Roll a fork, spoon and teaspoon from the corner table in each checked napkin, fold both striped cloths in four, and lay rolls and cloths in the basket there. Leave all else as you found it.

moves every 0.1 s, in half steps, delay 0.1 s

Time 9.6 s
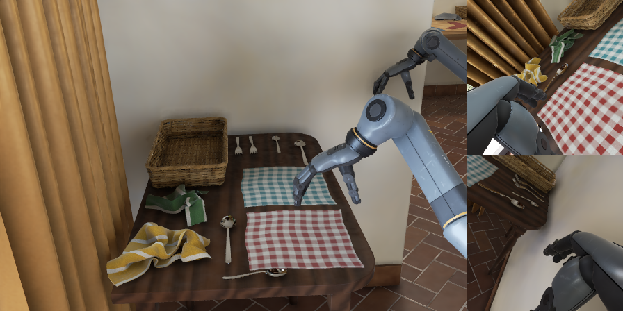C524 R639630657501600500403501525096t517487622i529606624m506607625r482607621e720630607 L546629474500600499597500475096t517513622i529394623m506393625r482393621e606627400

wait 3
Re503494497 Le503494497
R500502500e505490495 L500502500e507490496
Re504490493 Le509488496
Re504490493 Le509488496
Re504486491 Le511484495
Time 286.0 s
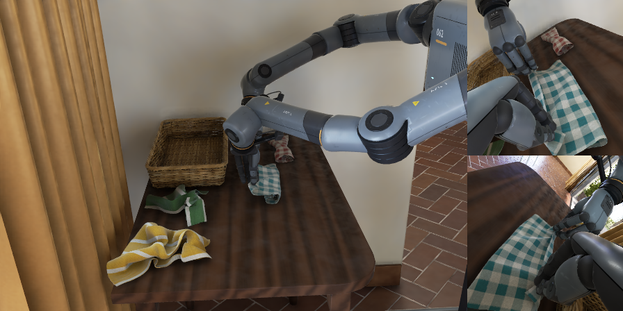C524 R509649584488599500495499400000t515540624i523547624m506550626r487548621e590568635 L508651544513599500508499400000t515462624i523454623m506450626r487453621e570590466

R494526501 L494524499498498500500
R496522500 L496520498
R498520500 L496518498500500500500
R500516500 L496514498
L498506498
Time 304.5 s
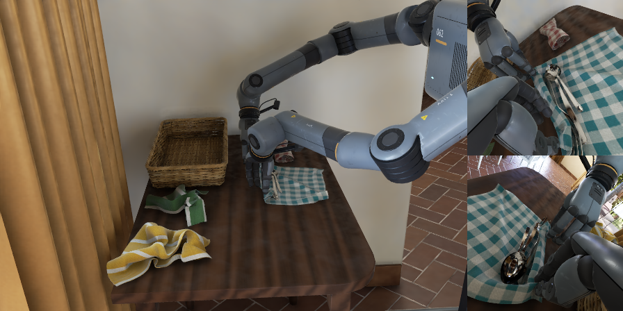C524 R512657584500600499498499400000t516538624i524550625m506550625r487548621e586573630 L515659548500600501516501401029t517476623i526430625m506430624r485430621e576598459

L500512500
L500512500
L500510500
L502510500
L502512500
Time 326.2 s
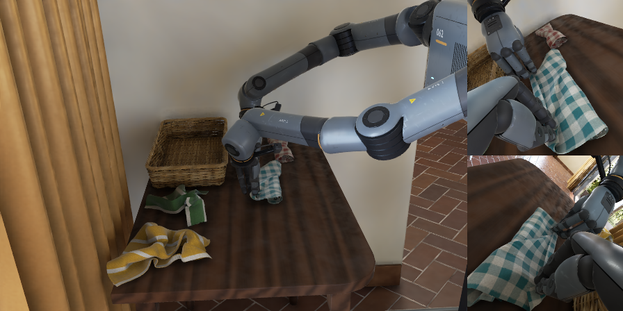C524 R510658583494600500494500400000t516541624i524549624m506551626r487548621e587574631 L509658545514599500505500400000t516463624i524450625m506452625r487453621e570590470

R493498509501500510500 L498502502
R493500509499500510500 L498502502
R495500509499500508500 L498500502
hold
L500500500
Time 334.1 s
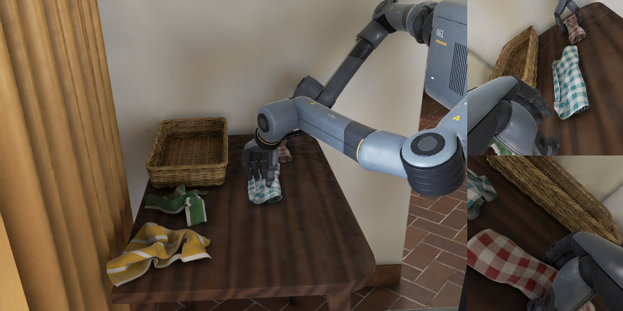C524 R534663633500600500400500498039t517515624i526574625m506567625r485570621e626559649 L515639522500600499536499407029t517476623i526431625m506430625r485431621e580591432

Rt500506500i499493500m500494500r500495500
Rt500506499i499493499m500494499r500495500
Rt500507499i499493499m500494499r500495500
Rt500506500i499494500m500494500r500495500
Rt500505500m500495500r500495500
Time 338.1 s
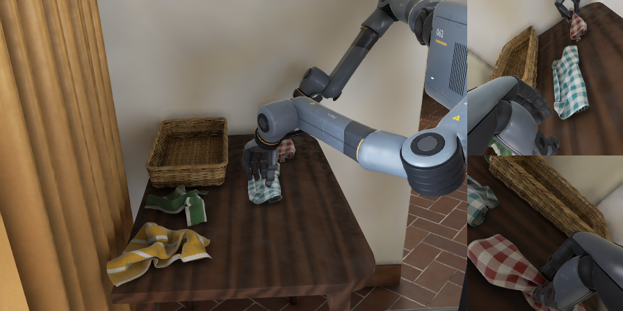C524 R539656633500600500400500498000t516531624i524548624m506548625r487548621e629550649 L515639522500600499536499407029t517476623i526431625m506430625r485431621e580591432

hold
hold
hold
hold
hold
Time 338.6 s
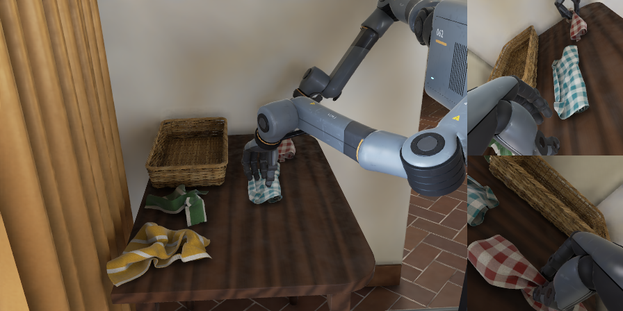C524 R539656633500600500400500498000t516531624i524548624m506548625r487548621e629550649 L515639522500600499536499407029t517476623i526431625m506430625r485431621e580591432

hold
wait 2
R521500493 L500498484
R541500487 L499496470500502500500
R547502485 L500494464
R540502481 L500494464500502500500
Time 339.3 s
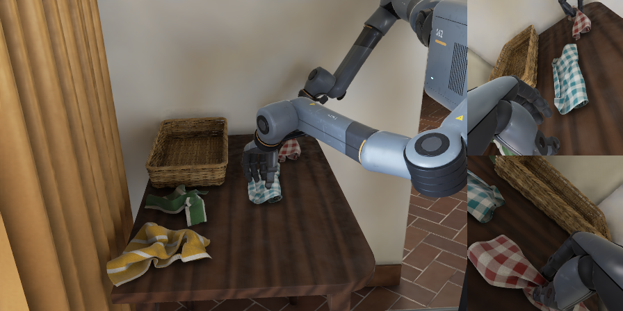C524 R546656631500600501400500498000t516531624i524548624m506548625r487548621e632547649 L514638517500600499535500406029t517476623i526431625m506430625r485431621e582590429

R533502474 L498496464500502500500
R526502467 L498498464500504500500
R519500454 L498498464
R513500442 L498496464500502500500
R511500436 L498494464500502500500
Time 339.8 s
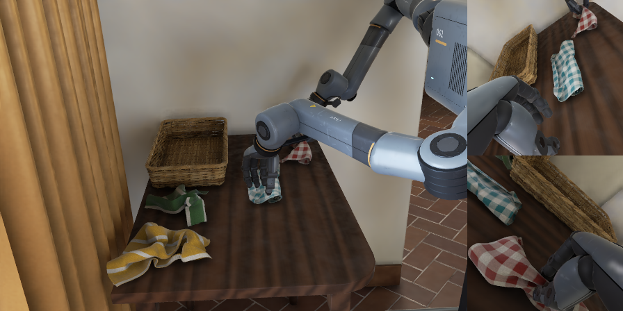C524 R552656622500600501400500498000t516531624i524548624m506548625r487548621e634546648 L514637508500600499533500405029t517476623i526431625m506430625r485431621e584588424

R510500434 L500496464
R510500432 L500496464500502500500
R510500430 L498496464500504500500
R510500426 L498496464
R507500425 L498498464500502498500
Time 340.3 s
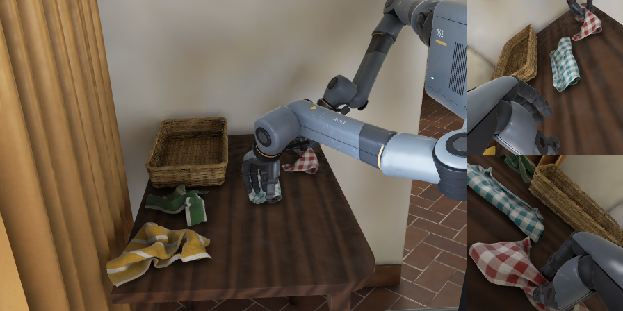C524 R554656603500600501400500498000t516531624i524548624m506548625r487548621e635553649 L513636498499600500530500405029t517476623i526431625m506430625r485431621e587586419

R507498423 L500498466
R507498421e491566493 L500498464500502500500
R506500417e486574487 L498496464
R504500417e486582482 L498496464500502500500
R504500417e483584476 L498498464500504500500
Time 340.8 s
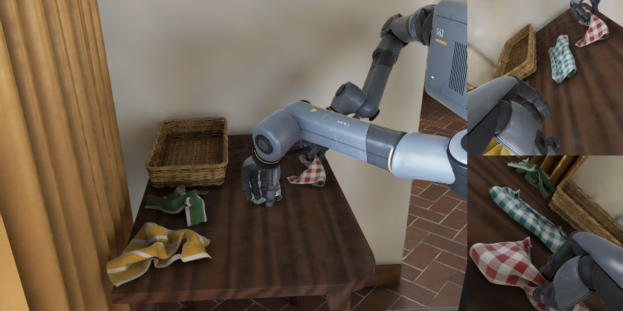C524 R556656579500600501400500498000t516531624i524548624m506548625r487548621e632577647 L513635487500600500528500404029t517476623i526431625m506430625r485431621e591584414

R502500415e478584468 L498498464
R502498413e473582461 L498498464500502500500
R500498415e469578455 L500498464
R500500415e466574450 L500498464500502498500
R500500415e463568444 L498498464
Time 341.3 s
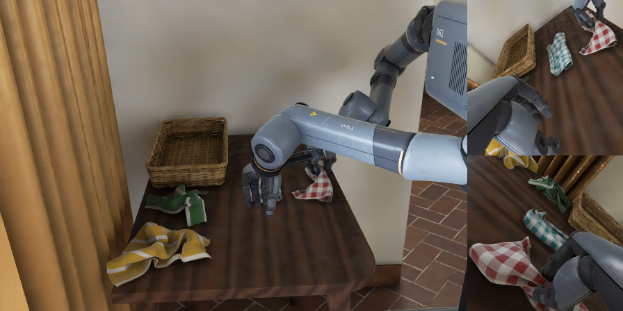C524 R557656555500600501400500498000t516531624i524548624m506548625r487548621e625599635 L513635477500600500526500403029t517476623i526431625m506430625r485431621e594582411

R498500416498500500500e463560440 L498498466500502500500
R496500418e462554436 L498498466
R495498420e462548434 L498498464498502500500
R493498420e462542432 L500498464
R491500425e462534432 L500498464500502500500
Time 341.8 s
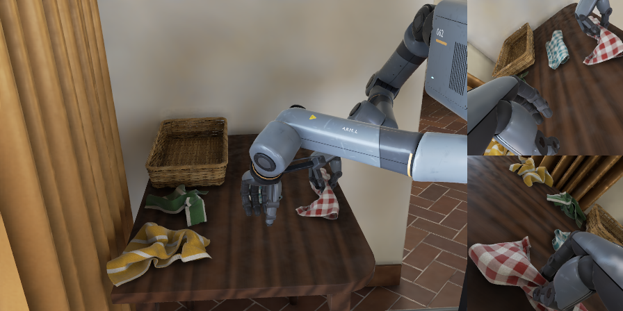C524 R556656535500600500400500499000t516531624i524548624m506548625r487548621e616611621 L512635468500600499524499403029t517476623i526431625m506430625r485431621e596580409

R491500426e466528433 L498498464
R490498429e468522433 L498498464500502500500
R488498431e468518435 L498498466
R488500433e471514437 L498498464500502500500
R486500435e473510439 L498498464
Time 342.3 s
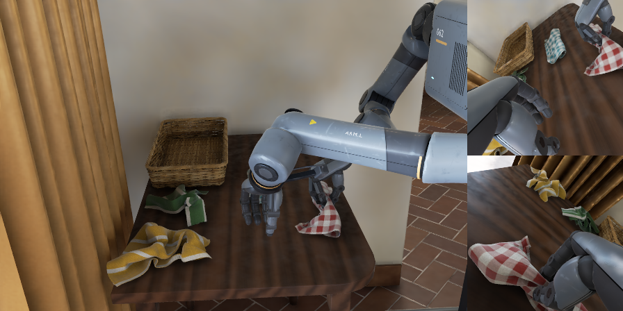C524 R553657515500600500400500499000t516531624i524548624m506548625r487548621e607619603 L512634459500600500523500403029t517476623i526431625m506430625r485431621e598579407

R481498438e473504441 L500498464500502500500
R475498442e473500445 L500500464
R460498450e470494449 L498500466
R445498460e467490456 L498500466498502500500
R442498469e469486461 L498498464
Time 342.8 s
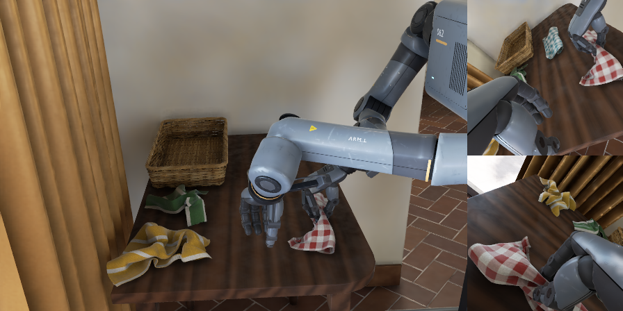C524 R544656499500600500400500499000t516531624i524548624m506548625r487548621e599620586 L512634449500600500521500402029t517476623i526431625m506430625r485431621e599578406

R445500476e472486469 L498498464500502500500
R446498484e475486475 L500498466
R450498490e478486480 L500500468
R469498496 L500500480
L499500494
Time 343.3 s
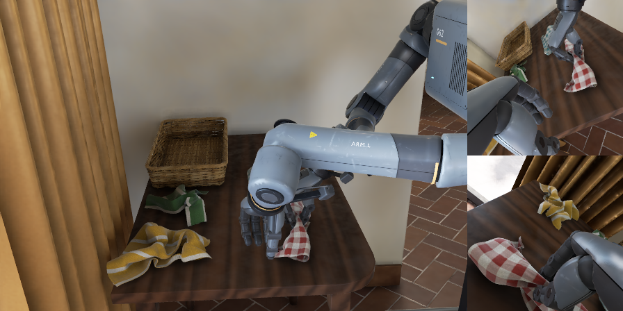C524 R530657494500600500400500499000t516531624i524548624m506548625r487548621e591616578 L511634439500600500520500402029t517476623i526431625m506430625r485431621e600576405

hold
hold
hold
L500500500500502500500
hold
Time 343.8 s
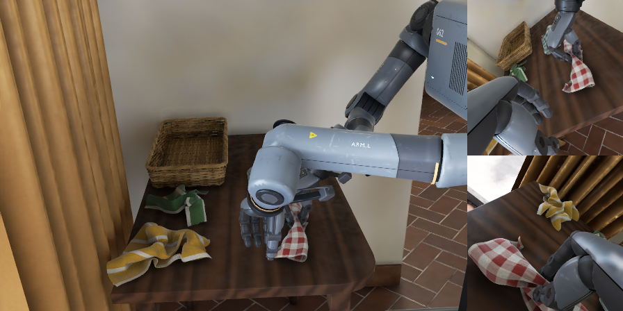C524 R530656494500600500400500498000t516531624i524548624m506548625r487548621e591615578 L511634439500600500520500402029t517476623i526431625m506430625r485431621e599576405

hold
hold
R474492499
R445488498
R436488499
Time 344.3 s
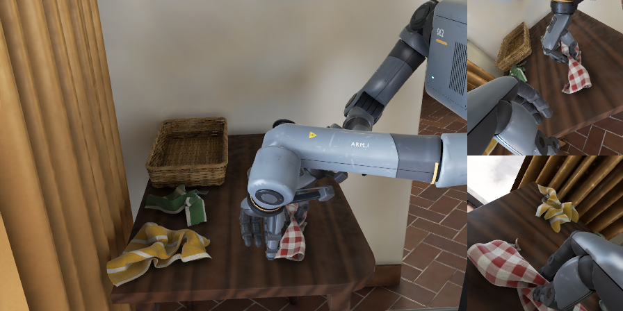C524 R526655494500600500400500499000t516531624i524548624m506548625r487548621e590615577 L511634439500600500519500402029t517476623i526431625m506430625r485431621e599576406

R438490501
R437490499
R437492499
R437494499e469470479
R437496499
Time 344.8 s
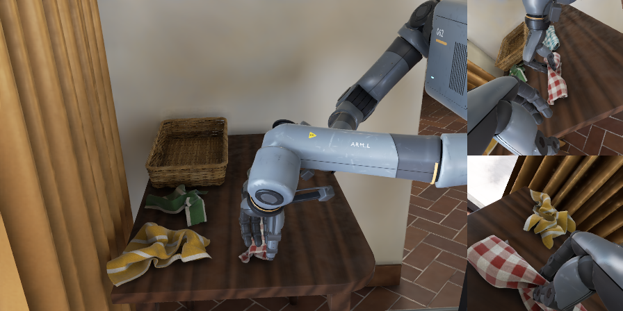C524 R508654494500600500400500498000t516531624i524548624m506548625r487548621e583609571 L511634439500600500519500402029t517476623i526431625m506430625r485431621e599576406

R446496500
R462496500
R488500499
R510506501
R526508501
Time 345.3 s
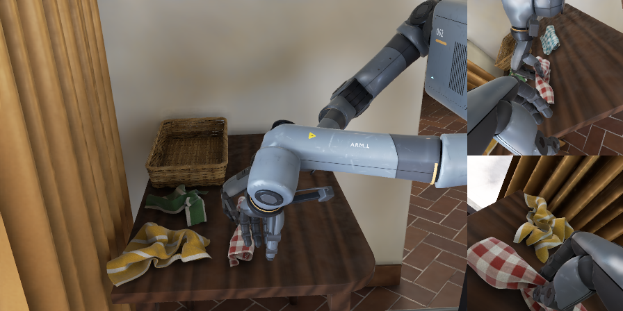C524 R498654493500600500400500498000t516531624i524548624m506548625r487548621e578603567 L511634439500600500519500402029t517476623i526431625m506430625r485431621e599576406

R534508502
R538506502
R540504501
R540504501
R540504501
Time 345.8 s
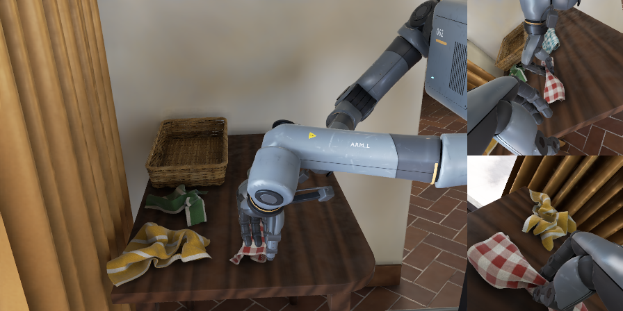C524 R508656494500600500400500498000t516531624i524548624m506548625r487548621e582608570 L511634439500600500519500402029t517476623i526431625m506430625r485431621e599576406

R540502499e512512515
R538504500
R534506502
R532506500
R528506501
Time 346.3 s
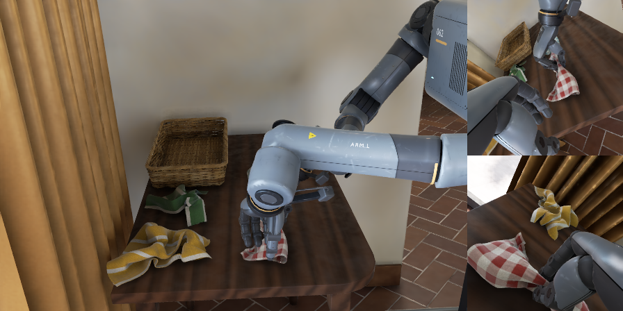C524 R518657494500600500400500498000t516531624i524548624m506548625r487548621e586612574 L511634439500600500519500402029t517476623i526431625m506430625r485431621e599576406

R524510501
R522512499
R520514500
R512508501
hold
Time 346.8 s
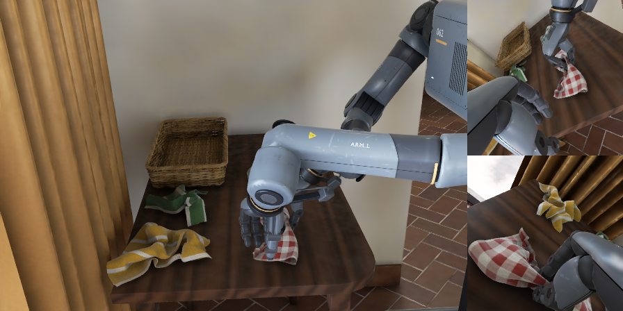C524 R525660494500600500400500498000t516531624i524548624m506548625r487548621e589614576 L511634439500600500519500402029t517476623i526431625m506430625r485431621e599576406

R500500500
hold
hold
R502504500
R502508500
R504508502
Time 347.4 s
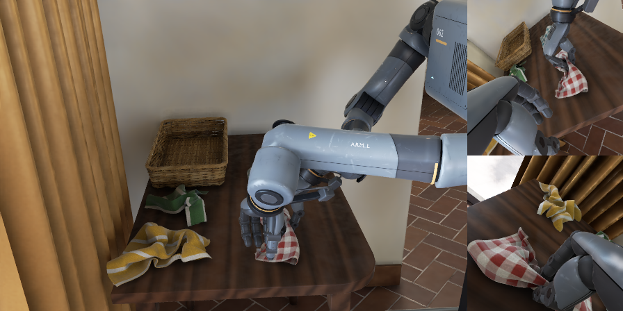C524 R525660494500600500400500498000t516531624i524548624m506548626r487548621e590615576 L511634439500600500519500402029t517476623i526431625m506430625r485431621e599576406

R504508502
R502506500
hold
hold
hold
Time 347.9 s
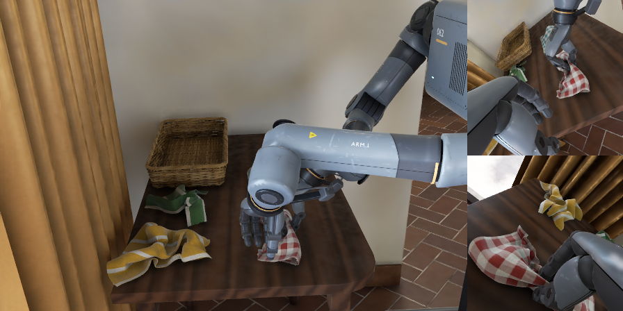C524 R525661494500600500400500498000t516531624i524548624m506548625r487548621e590615576 L511634439500600500519500402029t517476623i526431625m506430625r485431621e599576406

hold
hold
R502504502t502516495i500494497m500497497r500502500
R502502502t501505498i501507501m500506499r499508500
Rt501491500i502520502m500523501r498526502
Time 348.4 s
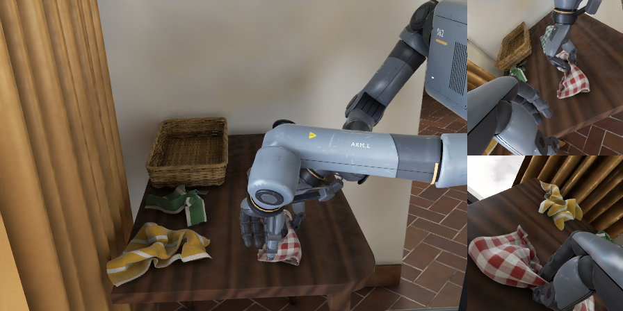C524 R525661494500600500400500498001t516531624i524548624m506550624r487551621e590615576 L511634439500600500519500402029t517476623i526431625m506430625r485431621e599576406

R500500500t501486500i502527502m500522501r498527501
Ri502523498m500514499r498517499
Ri501513498m500509499
Rt500498500i500504499
hold
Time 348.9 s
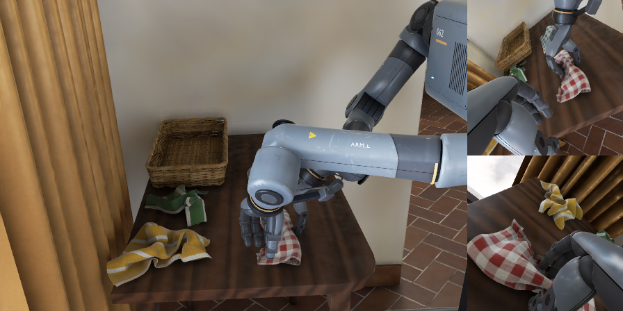C524 R525661494500600500400500498041t517518624i526576624m506574625r485576621e590615576 L511634439500600500519500402029t517476623i526431625m506430625r485431621e599576406

hold
hold
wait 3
R500480500t500505500i500495500m500495500r500495500 L501500506t500501500i500499500m500499500r500499500
R500460502e488492503 L499502512
R500452502t500503500i500499500m500499500r500495500 L500504514r500499500
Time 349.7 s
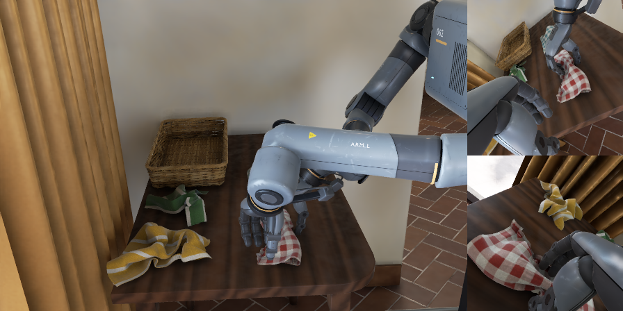C524 R525660494500600500400500498039t517519624i526574625m506574625r485575621e590615576 L511634440500600500519500402030t517476623i526430625m506430625r485430621e599576406

R500456502t500507499i500498500m500499500r500495500 L498502514
R500464502502498500500t500501500i500499500r500500501 L498502514
R498470504502494500500r500501500 L500504514
R497472508500484500500r500502500 L500504514
R496476515500474500500 L500504514
